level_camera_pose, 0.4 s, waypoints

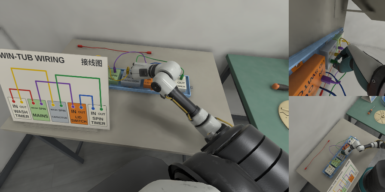R -21 493 528, -15 57 81, -98 0 -19, 0, tips 15 38 124, 15 61 127, 7 45 63, -10 43 56, -21 41 51. Base. Camera 557, 2 80 60, 100 -3 0
R495623382485557581402500481000t500500500i500500500m500500500r500500500l500500500 B500500500

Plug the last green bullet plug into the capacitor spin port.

R495623382485557581402500482009t501493500i500505498m500500504r500498504l500499504
